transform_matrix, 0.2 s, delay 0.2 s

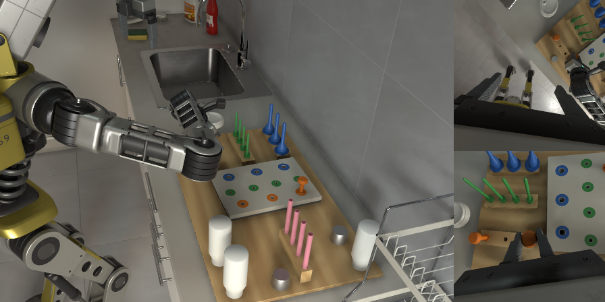R 466 -291 99, 49 -16 -86, -31 -95 0, 29. L 401 -50 396, 0 0 -100, 0 -100 0, 110. Base. Camera -454 -1072 949, 63 51 -58, 64 -77 2
right matrix: 0.815 -0.315 0.487 0.466 -0.269 -0.949 -0.163 -0.291 0.514 0.002 -0.858 0.099; gripper: 0.029
left matrix: 1.000 0.000 0.000 0.401 0.000 -1.000 0.000 -0.050 0.000 0.000 -1.000 0.396; gripper: 0.110
base: 0.000 0.000 0.000

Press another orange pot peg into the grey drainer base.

right matrix: 0.801 -0.360 0.478 0.461 -0.310 -0.933 -0.183 -0.386 0.512 -0.001 -0.859 0.108; gripper: 0.000
